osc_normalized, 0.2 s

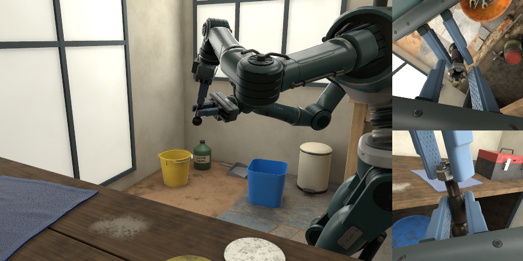R 488 231 164, 49 87 -1, 81 -45 38, 20. L 470 238 210, 31 -20 -93, -26 92 -29, 33. Camera 11 1098 382, 47 -84 -28, -87 -49 -1

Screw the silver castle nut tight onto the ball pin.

[0.000, 0.000, 0.000, 0.000, 0.000, 0.000, 1.00, 0.002, -0.003, -0.003, -0.208, 0.142, 0.615, 0.40]
